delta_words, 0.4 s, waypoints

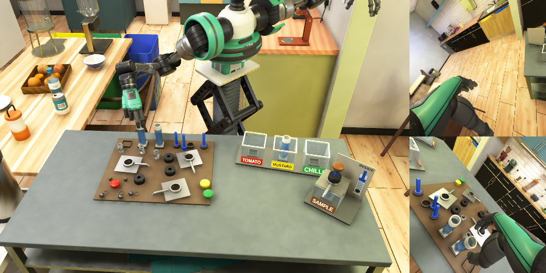R -284 839 1126, 0 100 0, 28 0 -96, 53, tips 15 13 124, 24 81 125, 6 81 125, -10 41 65, -21 39 59. L 676 520 1492, 0 100 0, -65 0 76, 96, tips 15 12 123, 21 -106 124, 4 -106 125, -13 -107 122, -28 -104 102. Base. Camera 985, -1 64 77, 100 1 0

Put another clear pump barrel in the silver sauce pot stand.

R down 20 close 12t500506500i500493500m500493500r500500499l500500499 L right 0 tipaway 0 B500499500
